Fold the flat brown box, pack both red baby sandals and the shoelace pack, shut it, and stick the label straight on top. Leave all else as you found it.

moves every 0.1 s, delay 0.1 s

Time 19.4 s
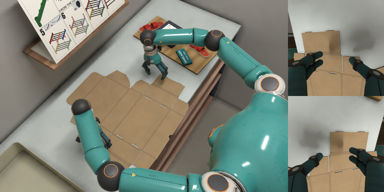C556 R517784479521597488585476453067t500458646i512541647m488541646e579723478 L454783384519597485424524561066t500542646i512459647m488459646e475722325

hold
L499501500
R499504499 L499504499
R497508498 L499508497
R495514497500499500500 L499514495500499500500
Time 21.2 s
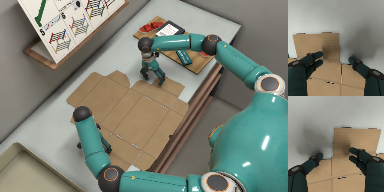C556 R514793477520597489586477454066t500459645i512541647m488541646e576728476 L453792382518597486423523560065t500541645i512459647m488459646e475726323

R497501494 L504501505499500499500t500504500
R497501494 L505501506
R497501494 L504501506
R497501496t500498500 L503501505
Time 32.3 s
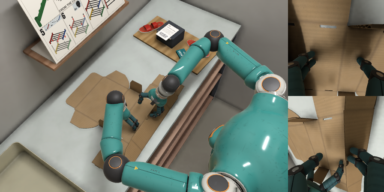C556 R504781427461592509576538446066t500457646i512544647m488537646e576722477 L479793417510598514415501553106t500563646i512439646m488440647e478729335

Ri500492500m500503500
Ri500491500m500501500
Lt500499500
R497506502i500490500
R500503500 Li500504502
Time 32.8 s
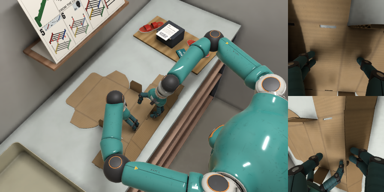C556 R504781427462592509576537446068t500457646i512544646m488541646e576722477 L479793417511598514415502553106t500563646i512439646m488440647e478729335

R505499497501500502500i500489501 Lt500499500
R515493494
R524488491 Lt500499500
R532488492499500499500
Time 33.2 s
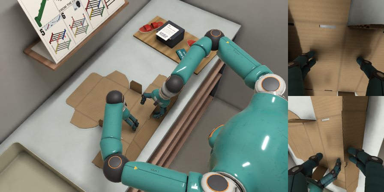C556 R509778424460591510575538446064t500457646i512537647m488541646e577722478 L478793417511598514415502553106t500562645i512439646m488440647e478729335

R537490496496499498500i500497500e521490511
R535493503491497496500i500499500 Li500505502
R530494507487496494500i500502499
R527496510485496493500i500505499
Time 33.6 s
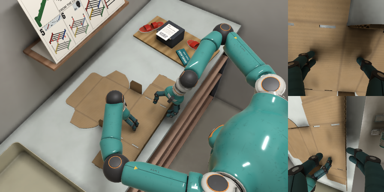C556 R524774423463593500578531445063t500457646i512534647m488541646e586718483 L478793417511598514415502553106t500562645i512439646m488440647e478729335

R526496510484496493500i500506500 Li500506502
R526496510484496492500i500505500
R526496511485496493500
R527496512486496494500
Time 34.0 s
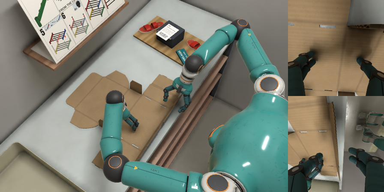C556 R536771427474594477583509445066t500457646i512540647m488541646e605717489 L478793417511598514415502553106t500562645i512439646m488440647e478729335

R529498514488497495500
R533501517492498496500
R536505520496499498500
R534511520 Lt500499501
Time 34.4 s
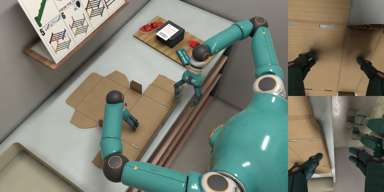C556 R550771433481591462585496448066t500457646i512541647m488541646e624714490 L478793417511598514415502553106t500562645i512439646m488440647e478729335

R529518517
R517529511 Li500506502
R506536506e503508501
R500531503e495509502
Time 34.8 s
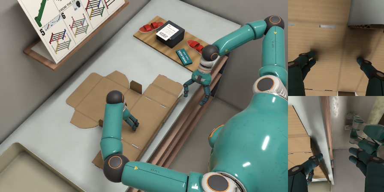C556 R561780439481590461586496448066t500457646i512541647m488541646e640711487 L479793417511598514415502553106t500562646i512439647m488440647e478729335

R499521502 Li500506502
R499511501
hold
hold
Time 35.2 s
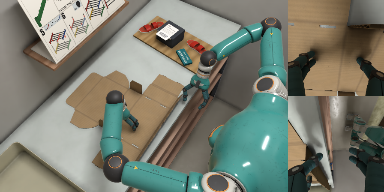C556 R561788439482590461586495448066t500457646i512541647m488541646e638714488 L479793417510598514415501553106t500562646i512439647m488440647e478729335

R498504500 Lt500499500i500507502
R497509500
R495513502
R492514504
R487508508t500501500
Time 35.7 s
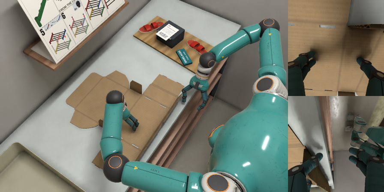C556 R560791439482590462586495448066t500457646i512541647m488541646e637716489 L479793417511598514415502553106t500562645i512439647m488440647e478729335

R483501512
R481495512500499500500
R479494510
R477493506
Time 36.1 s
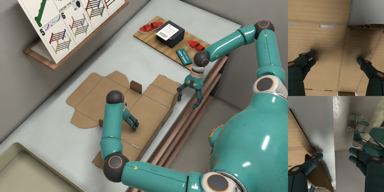C556 R554792444482590461586495449065t500458646i512541647m488541646e632719490 L479793417511598514415502553106t500562645i512439647m488440647e478729335

R477494502t500499500 Lt500498500
R476494498501500499500
R477494495
R478495491502500499500
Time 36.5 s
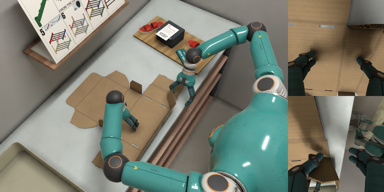C556 R544789445482591462586495449065t500459646i512541647m488541646e624722490 L479793417511598514415502553106t500562645i512439647m488440647e478729335

R479497488503500498500 Lt500498501
R481498484504500498500
R484499481505500497500
R487501479505500497500e470500495
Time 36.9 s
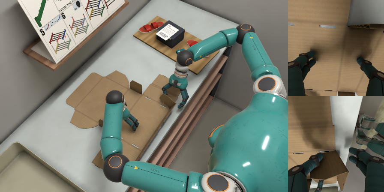C556 R535788440485593466586495449065t500458646i512541647m488541646e612725490 L479793417511598514415502553106t500562645i512439647m488440647e478729335

R489502478505500497500
R493503477505500497500t500499499 Li500508502
R497504476505500496500
R502505477505500496500t500499500
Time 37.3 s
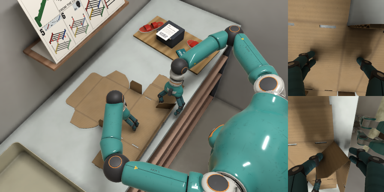C556 R531788430489596473585495448066t500458645i512541647m488541646e599725487 L479793417511598514415502553106t500562645i512439647m488440647e478729335

R504506479505500497500
R505506484504500498500
R504504489502499498500
hold
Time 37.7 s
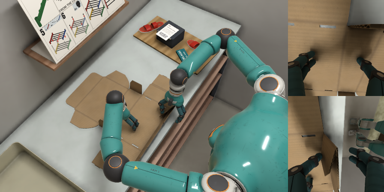C556 R533790421493598480585496448067t500456645i512541647m488541646e591726484 L479793417511598514415502553106t500562645i512439647m488440647e478729335

Rt500501500
R499501500500500500500
Rt500502500 Lt500497501
hold
Rt500502500
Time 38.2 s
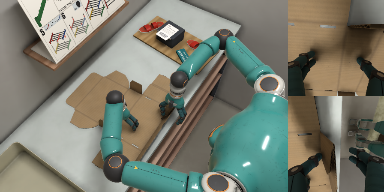C556 R533791420494598481585495448067t500457645i512541647m488541646e589727484 L479793417511598514415502553106t500562645i512439647m488440647e478729335

Rt500502500
hold
R500502500
Rt500502500
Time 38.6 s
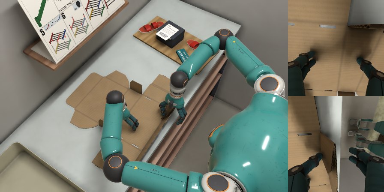C556 R533791420494598481585495448066t500458645i512541647m488541646e589727484 L479793417511598514415502553106t500562646i512439647m488440647e478729335

hold
R499501500
hold
hold
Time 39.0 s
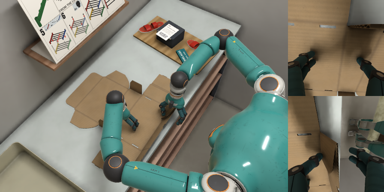C556 R533791420494598481585495448066t500458645i512541647m488541646e589727484 L479793417511598514415502553106t500562646i512439647m488440647e478729335

R498498503499500500500t500492500i500509500m500508500 Lt500491500i500511501m500508500
R497493507498500500500t500481500i500517500m500517500 Lt500488500i500513500m500512500
R495487513497500501500t500477499i500519500m500519500 Lm500512500
R493481518496500503500t500478498 Lt500488500i500515501m500512500
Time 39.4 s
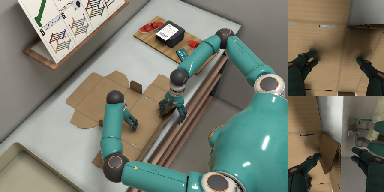C556 R533789422494598479585495448087t500447646i512551647m488551647e590726484 L479793417510598514415501553100t500560645i512438645m488448647e478729335

R494476520496500503500t500492500 Li500516502m500505500
R497473519496500503500t500501501 L500510498t500489501i500517502m500505500
R499471518496500502500t500505501 L500504497t500490501i500517502m500504500
R500469515497500502500t500504500 L500495496t500489501
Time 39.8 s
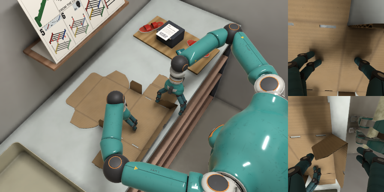C556 R531778430489596473585495448108t500435646i512560647m488561647e598722487 L479793417510598514415501553090t500555645i512440645m488456647e478729334

R499468509 L501477495t500491500i500515501
R497469504e500483499 L502459494t500494500i500506501
R490480501501500499500e489487496 L504453491t500499500i500501500
R482493500503500499500 L505456487501500500500t500495500i500509500m500510499
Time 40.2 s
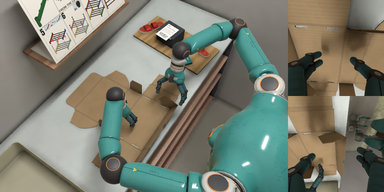C556 R530764433488595472585496448105t500438645i512561647m488561646e602715488 L479781414509598515415500553070t500544645i512456647m488458647e476724331

R475503500504500499500 L509468478502500498500t500501500i500503500m500501500
R471509500505501499500 L514483468503500497500t500494500i500504500m500503500
R469511500505501499500 L518494459504500496500t500499500i500499500m500496500
R470511500505501499500 L521499454504501495500t500499500m500497500
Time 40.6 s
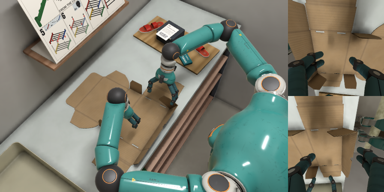C556 R519766433489597478585497448105t500438645i512561647m488561646e591714484 L484769403512598518415500553063t500541646i512460647m488462647e475717320

R471513500505500499500 L521502453504501495500t500502500
R474517499504500499500 L521502453504501495500i500499500
R479524498503501500500 L522502453504500495500t500501500
R486531497 L522502453504500496500
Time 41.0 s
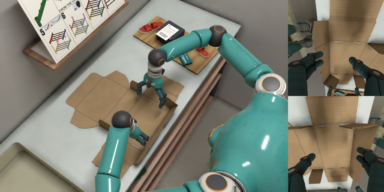C556 R507772433491598484585499447105t500438645i512561647m488561646e579717479 L494770383518595525416502554065t500542646i512460647m488460647e476716297

R491537497501500500500 L522502453504501496500
R494539497 L521503454504501495500
R496535497 L519508459504501495500
R497529497 L515516466503501496500
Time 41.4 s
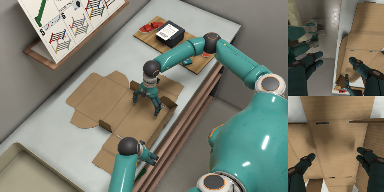C556 R503788432491599485585499447105t500438645i512561647m488561646e574724476 L503771362524592531416504554065t500542646i512459647m488460647e485711273

R498521499 L509529479
R499514500 L504538491501500499500
R500509500 L501533498e497509502
R501510500e501502501 L498524500t500506501
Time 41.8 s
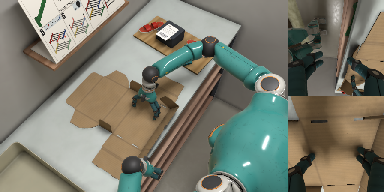C556 R502794431491598485585499447106t500438645i512562646m488561646e573729474 L508783355527590534417505555058t500534644i512459647m488460647e491710263

R501510500 L497514502499500500500t500511502
Ri500500501 Lt500516502
Lt500516502
Lt500518501
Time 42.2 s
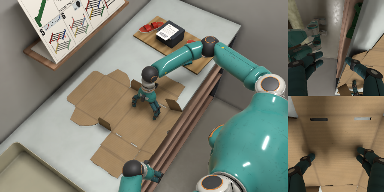C556 R502794432492598485585498447106t500438645i512561646m488561646e573729474 L508787354527590533416505555056t500532644i512459647m488460647e491711264

Ri500500502 Lt500520501
Rt500501501 Lt500521501
Ri500501502 Lt500520501
Lt500519500
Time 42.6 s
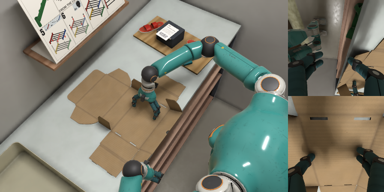C556 R502794432493599485585498447106t500437645i512560646m488561646e573729474 L508787354527590533416505555062t500538645i512459647m488460647e491711263

Lt500520500
Rt500502500i500503501 L497499505
L497497505
L498495504
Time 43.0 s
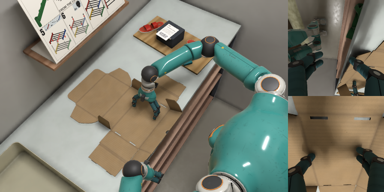C556 R502794432493599485585498448105t500438646i512559647m488561646e573729474 L508787353527591533416505554067t500543645i512459647m488460647e491711263

Ri500504501 L499494504
L500493503
Ri500505500 L501492502t500510499
L501492502t500506500
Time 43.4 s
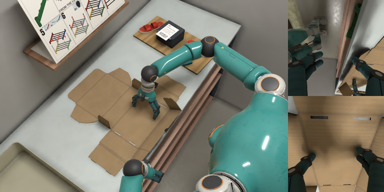C556 R502794432493599484585498448104t500439646i512559647m488561646e573729474 L508784353526591533416505554075t500551646i512459647m488460647e492709263

Ri500505500 L501494502t500501500
Ri500505500 L500496501t500496500
Ri500505500 L500497500t500490500
Rt500499500 Lt500489500
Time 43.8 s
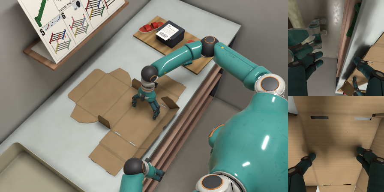C556 R502794432493599484585498448104t500439646i512560647m488561646e573729474 L509782354527590533416505555077t500553645i512459647m488460647e492708262

Ri500506500 Lt500491500
hold
Ri500506499
L499500500
Ri500507499
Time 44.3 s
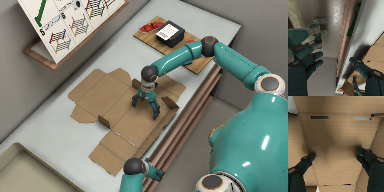C556 R502794432493599484585498448104t500439646i512560647m488561646e573728474 L509781354527590533416505555066t500543645i512459647m488460647e492708262

L501501503
Rt500499500 L504502507500501500500
L508502513500502500500
L511503519500503500500
